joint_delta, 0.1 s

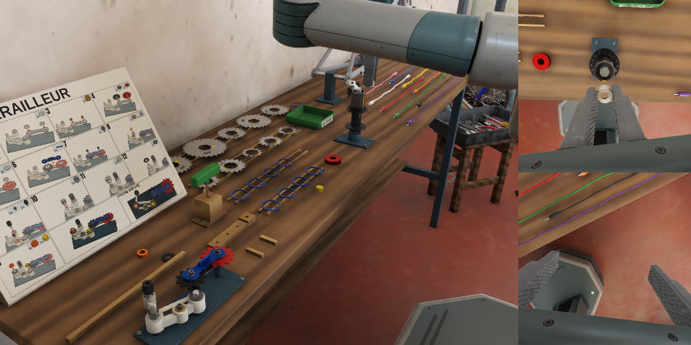R joints 121 95 -91 130 -72 114 -106, 326 -501 1009, 0 0 -100, -56 -83 0, 128. L joints 94 13 -79 112 98 -99 110, 473 -29 960, 1 0 -100, 17 -99 0, 22. Torso joints 610. Base. Camera 36 1135 1323, 49 -74 -46, -83 -55 0

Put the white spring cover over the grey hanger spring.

R500500500500500500500500 L489598511563514491456496 B500500500
